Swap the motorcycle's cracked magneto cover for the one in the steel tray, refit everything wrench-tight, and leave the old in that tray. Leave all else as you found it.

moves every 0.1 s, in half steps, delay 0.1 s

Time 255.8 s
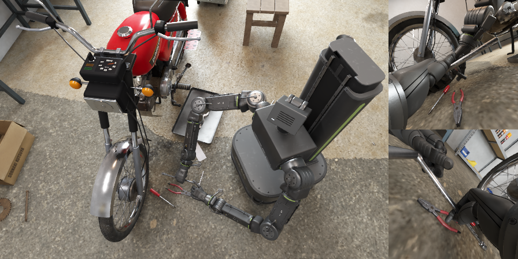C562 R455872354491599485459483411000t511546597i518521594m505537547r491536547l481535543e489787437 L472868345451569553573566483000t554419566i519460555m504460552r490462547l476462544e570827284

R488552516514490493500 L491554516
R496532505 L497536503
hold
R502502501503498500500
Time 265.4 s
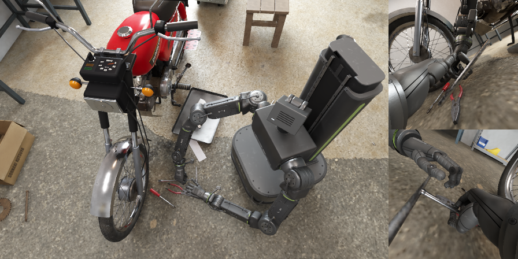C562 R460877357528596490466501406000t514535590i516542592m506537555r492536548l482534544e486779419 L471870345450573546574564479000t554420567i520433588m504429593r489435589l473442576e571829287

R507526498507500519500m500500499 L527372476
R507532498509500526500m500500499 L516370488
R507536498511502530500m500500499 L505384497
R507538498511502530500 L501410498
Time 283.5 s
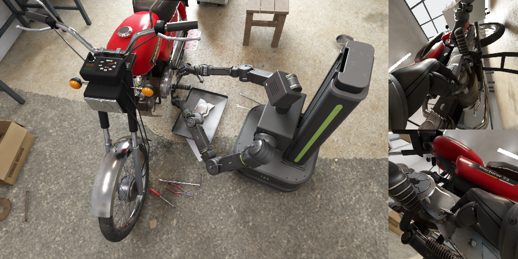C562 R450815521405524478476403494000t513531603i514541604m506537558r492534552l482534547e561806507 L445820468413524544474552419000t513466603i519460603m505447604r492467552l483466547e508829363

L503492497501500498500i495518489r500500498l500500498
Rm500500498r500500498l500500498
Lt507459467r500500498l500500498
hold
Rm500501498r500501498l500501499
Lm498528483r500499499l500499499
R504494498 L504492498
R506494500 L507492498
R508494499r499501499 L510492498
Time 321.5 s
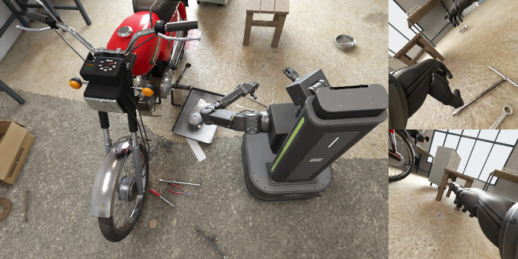C562 R630838523456575549503446584000t554581567i520568588m504571594r489565589l473557577e685834418 L581853504517598514441522422017t514482591i514441592m505464563r492467555l482467550e501808433

R472484499537470503500 L527546500492498509500
R468494488531464501500 L527546500494498510500t500498500i500501500
R466506478524458497500 L528546498492498509500i500501500
R467516468518456495500 L525546498493498508500t501494498i501507497m500500499r500500499l500500499
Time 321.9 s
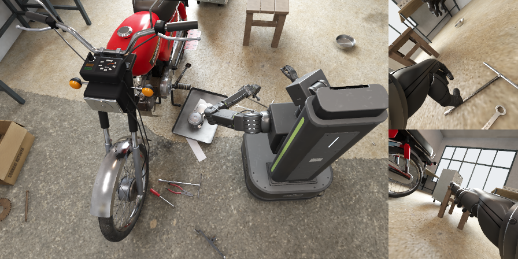C562 R626835525448563558494430571000t554581567i520568588m504571594r489565589l473557577e690832420 L584860504512599510441516421013t514480591i515444592m505464562r492467555l482467550e507812436

R469528460511454491500 L525546498493498508500t500498500i499500500m500499500r500499500l500500501
R473540452505454488500 L525546498494498510500i499499500
R480550448499454486500 L527544497494498510500m500500501l500500501
R486556446493454483500 L525542498493498508500
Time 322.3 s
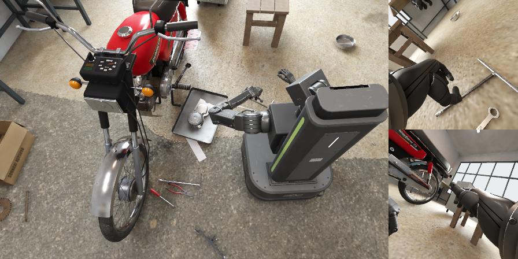C562 R619839518435560548472423558000t554581567i520568588m504571594r489565589l473557577e701822428 L589869504507600505441508419009t514476590i515446591m505463562r492466555l482467550e513815438

R493562444489456479500 L523538499495498506500i500499500
R498564442486458477500 L518530500495500506500r500501500
R501560448484464478500 L517526499
R503550457485470481500 L513522501498500506500
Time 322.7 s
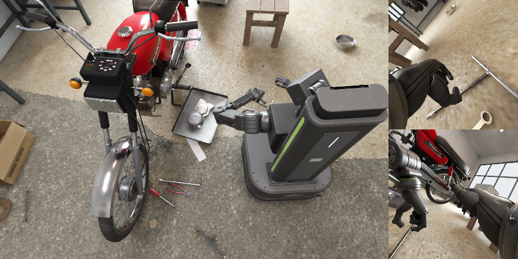C562 R617847509432566531454428552000t554581567i520568588m504571594r489565589l473557577e707809437 L593875504503600502442503419010t514477591i514444591m505464563r492466556l482467550e520818440

R504532471491480486500 L510516498
R503516484
L503502500
hold
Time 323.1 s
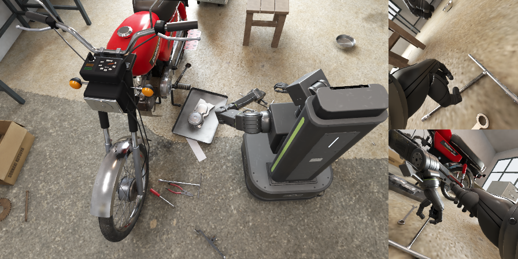C562 R618856502435575515438437548000t554581567i520568588m504571594r489565589l473557577e708803442 L595879503500600500442500419010t514477591i514444591m505464563r492467556l482467550e522819440

hold
hold
hold
L498508499
L498520499
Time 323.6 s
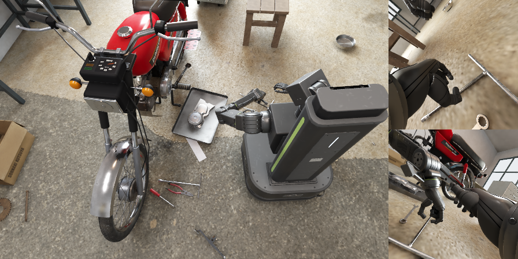C562 R618856502436575514438438548000t554581567i520568588m504571594r489565589l473557577e708803442 L595879503500600500442500419010t514477591i514444591m505464563r492467556l482467550e523820440

L500536500498498499500
L500544500
L500542500
L498532499e510504501
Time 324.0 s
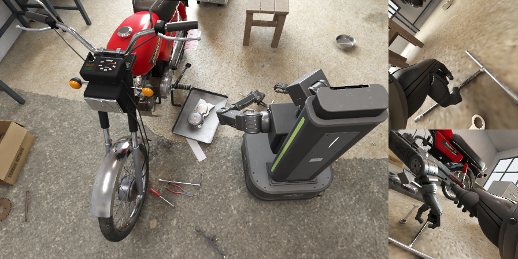C562 R618856502436575514438438548000t554581567i520568588m504571594r489565589l473557577e708803442 L595885503500600500443500418010t514477591i514444591m505464563r492467556l482467550e524821440

L500518500
hold
hold
hold
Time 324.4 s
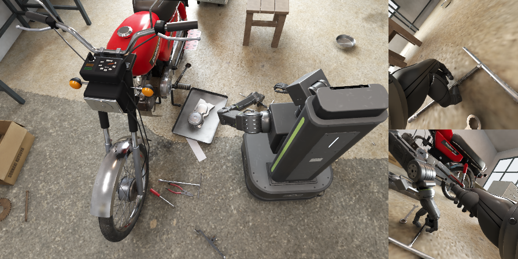C562 R618856502436575514438438548000t554581567i520568588m504571594r489565589l473557577e708803442 L595889503500600500443500418010t514477591i514444591m505464563r492467556l482467550e526822440

hold
L500500500
L500504500
L500506500
L500508500
L500510500
L500510500
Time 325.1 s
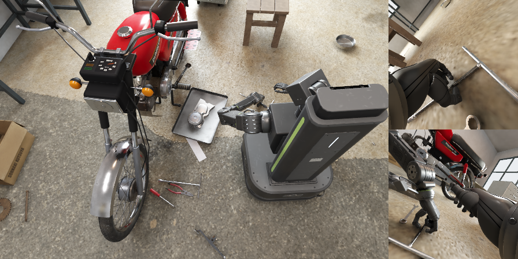C562 R618856502436575514438438548000t554581567i520568588m504571594r489565589l473557577e708803442 L595890503500600500443500418010t514477591i514444591m505464563r492467556l482467550e526822440

L500508500
L500506500
L500498500
Li500500501
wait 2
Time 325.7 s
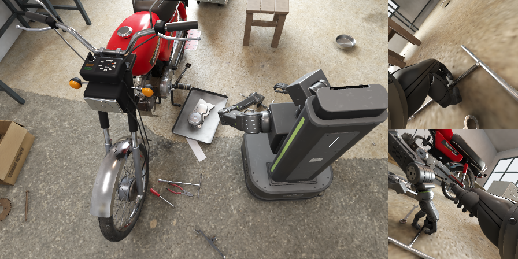C562 R618856502436575514438438548000t554581567i520568588m504571594r489565589l473557577e708803442 L595891503500600500443500418010t514477590i515444591m505464563r492467556l482467550e527822439

hold
hold
L501500498t500495500i500505500
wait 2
Li501505500
Li500505500
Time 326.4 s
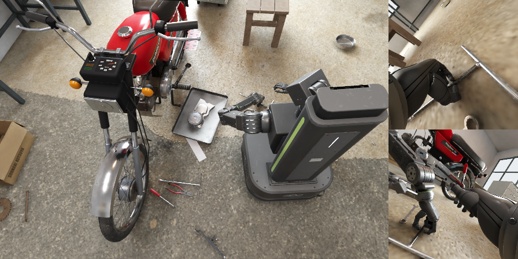C562 R618856502436575514438438548000t554581567i520568588m504571594r489565589l473557577e708803442 L595891503500600500443500418004t514473591i515448592m505464563r492467556l482467550e527822439

Lt500499500
Lt500497500i500505500
Lt501496500i501505500
Lt501496498i501504498m500500499l500500499
L498502499t502485490i503514490m500500498r500500498l500500498
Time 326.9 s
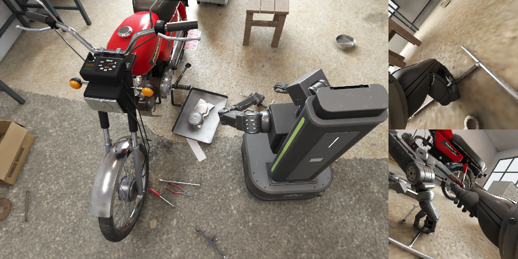C562 R618856502436575515438438548000t554581567i520568588m504571594r489565589l473557577e708803442 L595891503500600500443500418000t514471591i516453592m505464563r492467556l482467550e527822439

Lt504476481i505521480m500500497l501500498
L500500500t505474479i506523478m500500497r500500497l501500498
Lt505474480i506524479m500500497l501500498
L500500500m500500497r500500498
Lr500500498l500500498
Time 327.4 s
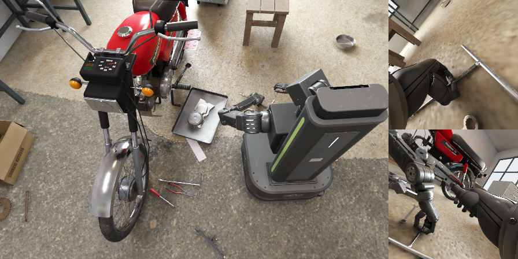C562 R618856502436575514438438548000t554581567i520568588m504571594r489565589l473557577e708803442 L595891503500600500443500418000t515468589i516454590m505464559r492467553l483467548e527822439

Li506524478m500500497r500500498l500500498
hold
Lm500500497r500500498l500499498
hold
L500502500
Lm500499499r500499499l500499499
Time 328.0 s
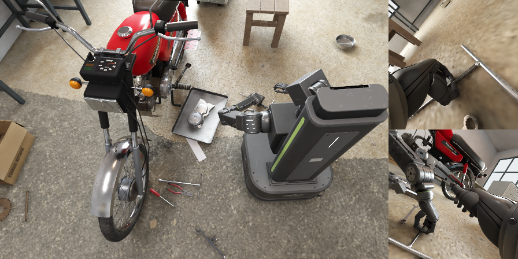C562 R618856502436575514438438548000t554581567i520568588m504571594r489565589l473557577e708803442 L595891503501600500443500418000t515468589i516454591m505464554r492467549l482466544e527822439

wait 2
L500496500498500499500t504476481r500499499l500499499
L499492502497500497500
L500486503495502493500
L499478504492502491500
L497468503491502486500t505476481i507525477r499499499
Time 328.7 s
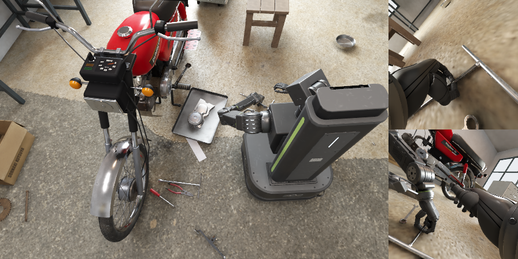C562 R618856502436575514438438548000t554581567i520568588m504571594r489565589l473557577e708803442 L595891503502600499443500418000t515468589i516454591m505463553r492465548l482465543e526822440

L493460505486500482500
L492450506481500476500
L489446509478500470500
L491450508480500472500
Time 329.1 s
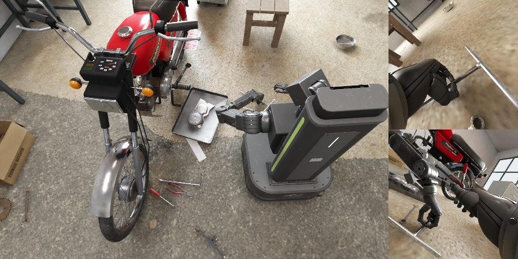C562 R618856502436575514438438548000t554581567i520568588m504571594r489565589l473557577e708803442 L594885504512599491442499419000t514467589i516454591m505463553r491464547l482464543e522818441

L492458506484500478500
L496474502491500486500
hold
hold
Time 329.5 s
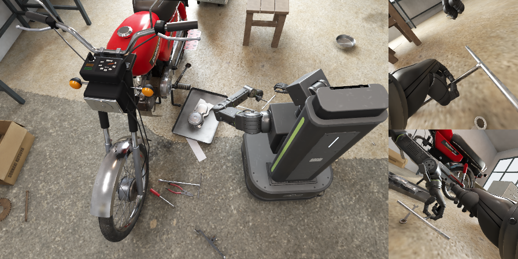C562 R618856502436575514438438548000t554581567i520568588m504571594r489565589l473557577e708803442 L593877505525595482442499419000t514467589i516454591m505463553r491464547l482464543e519815443

L500498500
hold
hold
R483522501499506502500
R466546502497512503500
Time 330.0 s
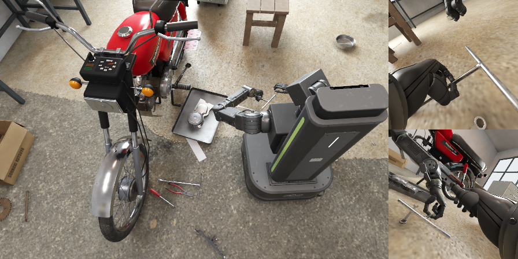C562 R618856502436575514438438548000t554581567i520568588m504571594r489565589l473557577e708803442 L593877504526595481442500419000t514467589i516454591m505463553r491464547l482464543e519815443

R444578504493520505500
R434594506493526505500
R441594501495522503500
R459582496497516503500
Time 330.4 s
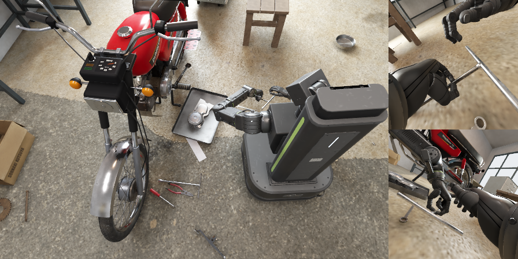C562 R610867503435574518444438555000t554581567i520568588m504571594r489565589l473557577e700814440 L593877504526595481442500419000t514467589i516454591m505463553r491464547l482464543e519815443

R477562493
R488544492
R494524495
Lt506476483i507525476r500499500
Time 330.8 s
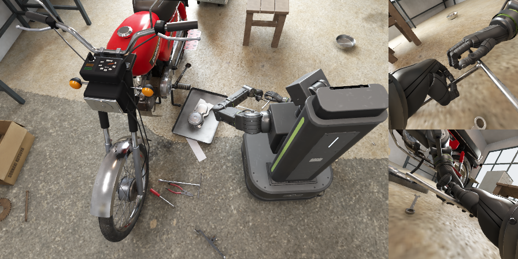C562 R605879502436574521449438559000t554581567i520568588m504571594r489565589l473557577e690824436 L593877504526595481442500419000t514467589i516454591m505463553r491464547l482464543e519815443

hold
hold
Ri499493497m500493496r500493497l501495497
Ri499489494m500488493r500489494l501491494
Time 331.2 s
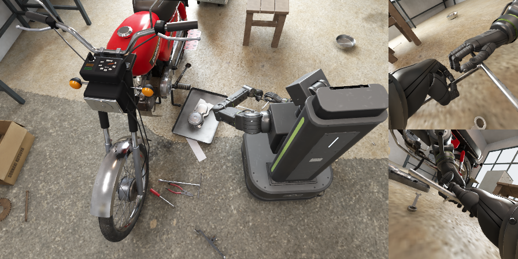C562 R604880502436574522449438559000t554581567i520568588m504571594r489565589l473557577e690824435 L593877504526595481442499419000t514467589i516453591m505463553r491464547l482464543e519815443

Ri499489494m500488493r501489493l501492494
Ri500490493m500489492r501490492l501493493
Ri500492492m500491492r501492492l501494493
Ri500493492m500492491r500493491l501494493
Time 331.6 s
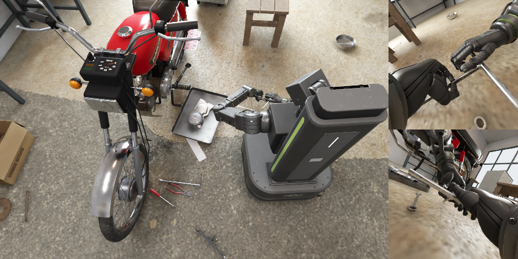C562 R604880502436574522449438559000t554581567i519554579m504556584r490551580l475547569e690824435 L593877504526595481442500419000t514467589i516453591m505463553r491464547l482464543e519815443

Ri500494492m500493491r500494491l500495493
Ri500495491m500494491r500495491l500496492
Ri500495491m501494490r500495491l500497492
Ri500495491m500495490r500495490l500497492
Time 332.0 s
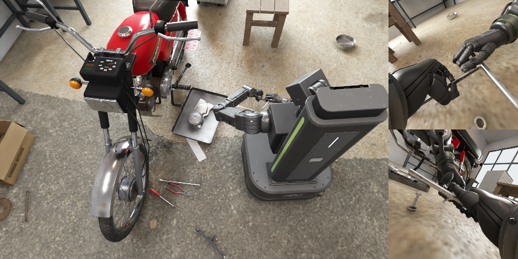C562 R604880502436574522449438559000t554581567i519546568m504547572r490544568l475541559e690824435 L593877504526595481442500419000t514467589i516453591m505463553r491464547l482464543e519815443

Ri500495491m500495490r500495490l500497492
Ri500499498m500499497r500499498l500499498
Rt499500500r500501500
Ri500500499m500500499r500500499l501500500
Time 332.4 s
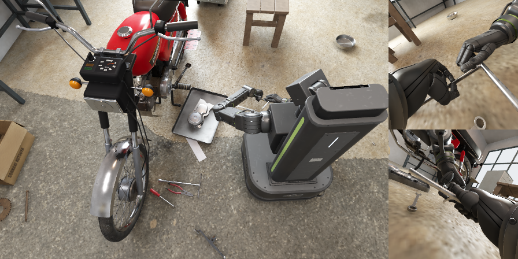C562 R604880502436574522449438559000t554581566i519542561m504542563r490539559l475538552e690824435 L594877504526595481442499419000t514467589i516453591m505463553r491464547l482464543e519815443

Rr500500498l500500499
Rt498501500i500500497m500500497r500500498
Rt497501500i500500496m500500496r500500497l500500499
hold
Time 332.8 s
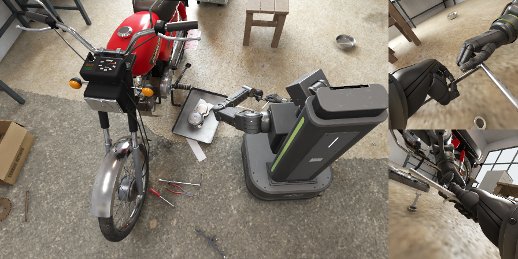C562 R604880502436574522449438559000t552581566i519542560m504542561r490540558l476538551e690824435 L594877504526595481442499419000t514467589i516453591m505463553r491464547l482464543e519815443

Rt500500501i500500496m500500496r500500496l500500498
Rt503498501i500500496m500500496r500500497
Rm500500496r500500497
Ri500500496m500500496r500500497l500500498 Li507525475
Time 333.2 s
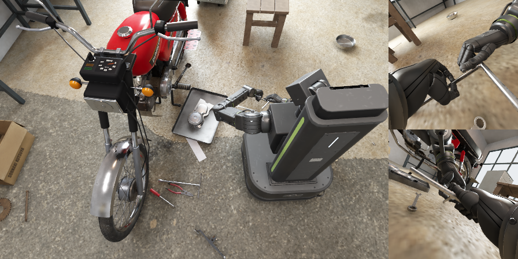C562 R604880502436574522449438559000t553581567i519541558m504542556r490540554l476538550e690824435 L594877504526595481442499419000t514467589i516453591m505463553r491464547l482464543e519815443

Rm500501496r500500497
Ri501500496m500501496r500501497
Rm500501496r500501497l500500498
Ri500500496
Ri500500496m500501496r499501497
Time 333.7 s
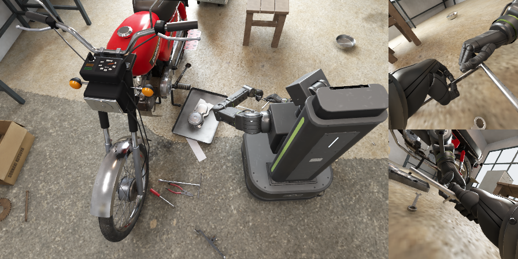C562 R604880502436574522449438559000t553581566i519540557m504542554r490540550l476538547e689824435 L594877504526595481442500419000t514467589i516453591m505463553r491464547l482464543e519815443

Rm500501496r499501497l500500499 Lt506479488i506524482
Ri500500496l500500499 Lt505485498i503515495m500500501
Ri500500496m500501496r500501497 Lt499507514i498492514m500501504r500501502l500501501
Rr500501497l500500499 Lt495530515i496464513m500501506l500500502
Ri500500496m500501496r500501497 Lt497539509i497459507r500502507l501503504
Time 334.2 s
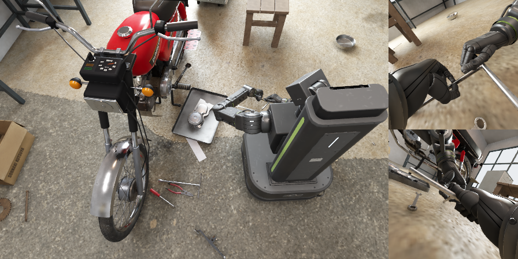C562 R605881502436574522449438559000t553581566i519539556m504541553r489539549l476538546e689824435 L594876505526595481442500419000t515469595i515453597m505463554r491464547l482465543e519814443

Rt501499501i500501496m500501496r500501497l500500499 Lt499532502i499469499l500501503
Ri500501496r500501497 Lt501518497i501487497m500500504l500501502
Ri501501496r500501497l500500499 Lt501508498l500500501
Rm500501496r500501497 Lr500500502l500500501
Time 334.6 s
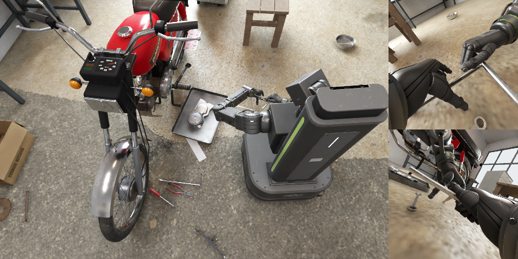C562 R604880502436573522449438559000t553581566i518538554m504541553r489538547l476538545e690824435 L593877504526595481442500419056t512506604i512413604m505464560r491466554l482466547e519815443

Ri501501496r500501497l500500499 L497500503506500500500t500493501i500506502l501501503
Ri500501496r500501497 L495502506514498502500t500488501i500511501r500500501
Ri500501496r500501497 L488506511524496503500t500488501i500512501
Ri500501496l500501499 L484508515536496505500t500489500i500510500
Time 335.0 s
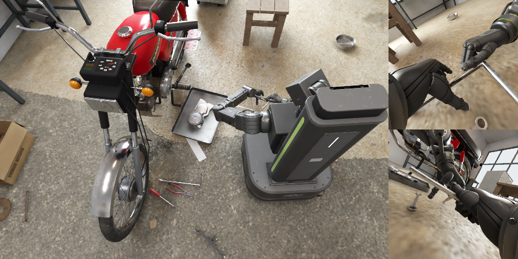C562 R604880502436573522449438559000t553582565i519537552m504540553r490537545l476538544e690824435 L593877505526595482442501419054t513506604i512414605m505464562r491466556l482467549e518815442

Ri500501496r500502497 L480510520541496504500t500490500i500511500
L479512521546496505500t500489500i500512500
Ri500502498r500502497 L480510517541496504500t500489500i500511500
Rr500502497l499500499 L482508514536496505500t500497500i500504500
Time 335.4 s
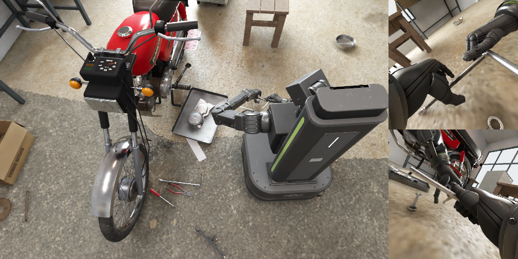C562 R604880502436573522449438559000t553581566i519536548m504540553r490536542l476538544e690824435 L590879509523597505444518419029t513490605i513432606m505464562r491466556l482468550e517818437

L489506509524496503500t501479495i502521495m500500498r500500498l500499499
Ri500502499r499502497 Lt500500499i500503500m500499500r500501500l500499500
Rl500501499 Lt500496499i500505499r500501500
L500500500502500501500t499507502i499492502m500500501r500500501l500500501
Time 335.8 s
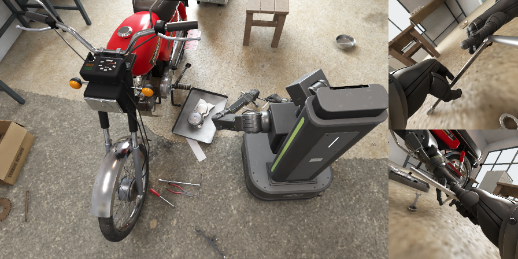C562 R604880502436573522449438559000t553581566i519537547m504540553r490536540l475538543e690824435 L588880511521595521445530422007t513475603i513448604m505464561r492466555l482467549e517823432

Ri500503500 Lt500503501
hold
L500498500t500497500i500503500
Lt500494500i500506500
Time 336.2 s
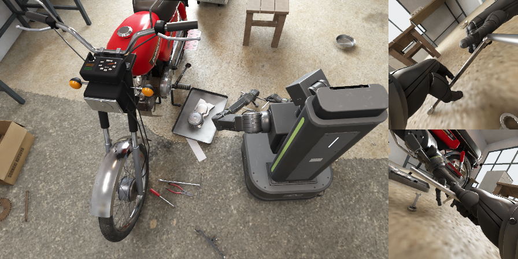C562 R604880502436573522449438559000t553581566i519537547m504540553r489536539l475538543e690824435 L588881511521595522445530422017t512482604i513440606m505463562r492466556l482467550e518823431

Li500506500
Lt500495500i500506500
Lt500496500i501506500
Lt500496500i501506500
